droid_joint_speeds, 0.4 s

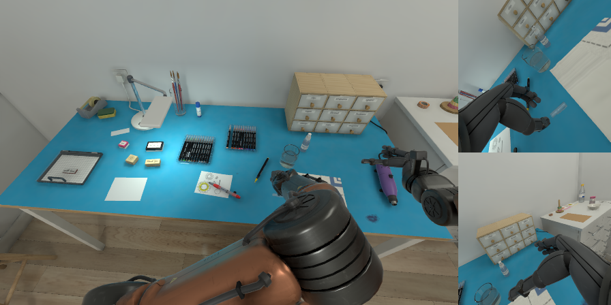R joints 43 3 2 132 -52 -31 88, 444 -382 1032, 69 52 -51, 57 -82 -5, 81, tips 13 -10 103, 18 89 104, 3 90 105, -11 90 102. L joints -76 74 -44 104 6 5 53, 442 -148 821, -1 -3 -100, -100 -5 1, 29, tips 13 -18 104, 20 -60 105, 5 -61 105, -9 -34 55. Torso joints 73. Camera 57 5 1459, 65 5 -76, 8 -100 0

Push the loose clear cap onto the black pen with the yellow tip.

[0.00, 0.00, 0.00, 0.00, -0.01, 0.00, 0.00, 0.00, 0.000, 0.000, 0.000, 0.000, 0.000, 0.000, 0.000, 0.000, 0.000, 0.000, 0.000, 0.000, 0.02, 0.16, 0.03, -0.05, 0.00, -0.10, 0.00, 0.63, 0.000, 0.000, 0.000, 0.000, 0.000, 0.000, 0.000, 0.000, 0.000, 0.000, 0.000, 0.000, 0.000]
